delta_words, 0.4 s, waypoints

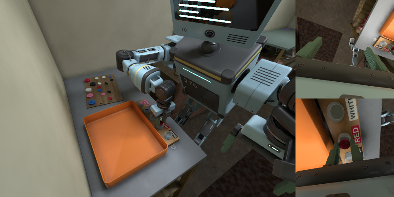R 84 558 469, -1 100 0, 87 1 49, 27. L 253 329 144, 0 100 -1, -62 1 78, 110. Base. Camera 628, 2 65 76, 100 -3 0

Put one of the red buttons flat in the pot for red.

R down 8 near 1 open 15 L right 0 B500500500
